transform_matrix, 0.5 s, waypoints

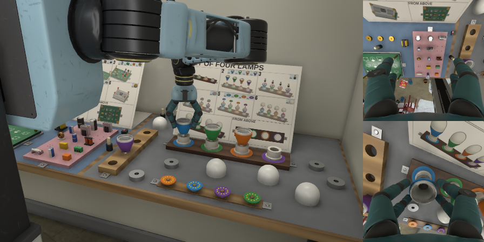R 513 -174 92, 0 0 -100, 37 -93 0, 49, tips 19 -32 131, 19 32 131, -19 33 131, -19 -32 131. L 461 217 248, 0 0 -100, 0 -100 0, 112, tips 19 66 131, 19 -66 131, -19 -66 131, -19 66 131. Base. Camera -360 -466 469, 88 30 -38, 33 -94 1
right matrix: 0.930 0.367 -0.003 0.513 0.367 -0.930 -0.004 -0.174 -0.004 0.002 -1.000 0.092; gripper: 0.049; thumb: 0.019 -0.032 0.131; index: 0.019 0.032 0.131; middle: -0.019 0.033 0.131; ring: -0.019 -0.032 0.131
left matrix: 1.000 0.001 0.004 0.461 0.001 -1.000 0.002 0.217 0.004 -0.002 -1.000 0.248; gripper: 0.112; thumb: 0.019 0.066 0.131; index: 0.019 -0.066 0.131; middle: -0.019 -0.066 0.131; ring: -0.019 0.066 0.131
base: 0.000 0.000 0.000

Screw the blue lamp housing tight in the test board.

right matrix: 0.195 0.981 -0.005 0.513 0.981 -0.195 -0.003 -0.173 -0.004 -0.004 -1.000 0.092
left matrix: 1.000 0.000 -0.001 0.461 0.000 -1.000 0.001 0.217 -0.001 -0.001 -1.000 0.248
